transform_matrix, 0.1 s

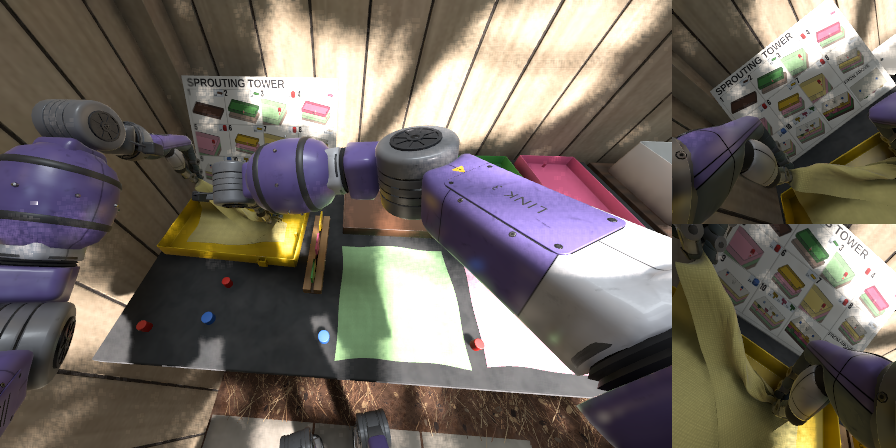R 592 73 32, 0 -1 -100, 95 -31 0, 2, tips 15 30 124, 21 45 124, 5 48 125, -12 47 122. L 660 228 133, 7 -2 -100, -95 31 -7, 0, tips 13 -41 125, 21 -53 126, 4 -48 124, -13 -48 121. Base. Camera 168 -16 483, 61 -13 -78, -21 -98 0
right matrix: 0.309 0.951 -0.004 0.592 0.951 -0.309 -0.007 0.073 -0.007 -0.002 -1.000 0.032; gripper: 0.002; thumb: 0.015 0.030 0.124; index: 0.021 0.045 0.124; middle: 0.005 0.048 0.125; ring: -0.012 0.047 0.122
left matrix: -0.307 -0.949 0.069 0.660 -0.952 0.307 -0.020 0.228 -0.002 -0.072 -0.997 0.133; gripper: 0.000; thumb: 0.013 -0.041 0.125; index: 0.021 -0.053 0.126; middle: 0.004 -0.048 0.124; ring: -0.013 -0.048 0.121
base: 0.000 0.000 0.000

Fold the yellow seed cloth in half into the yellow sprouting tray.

right matrix: 0.309 0.951 -0.004 0.592 0.951 -0.309 -0.006 0.073 -0.007 -0.002 -1.000 0.032; gripper: 0.000; thumb: 0.016 0.039 0.122; index: 0.020 0.040 0.122; middle: 0.005 0.045 0.124
left matrix: -0.307 -0.949 0.071 0.667 -0.952 0.307 -0.019 0.227 -0.003 -0.074 -0.997 0.124; thumb: 0.016 -0.054 0.120; index: 0.020 -0.043 0.123; ring: -0.013 -0.048 0.122
